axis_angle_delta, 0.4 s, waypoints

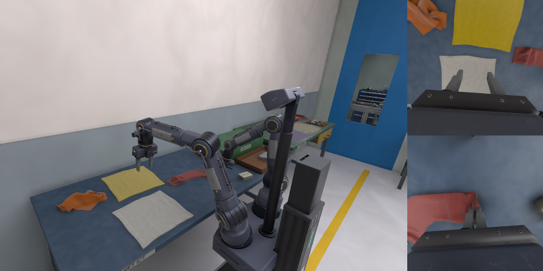R 397 -121 815, 17 12 -98, -78 -59 -21, 5. L 489 379 1002, 13 0 -99, 0 -100 0, 56. Base. Camera -379 867 1523, 65 -68 -33, -70 -71 6

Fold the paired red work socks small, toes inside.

right position: 0.4 0.5 0.8; rotation: -0.46 0.60 0.65 1.5; gripper: 0.0
left position: 0.0 0.0 0.0
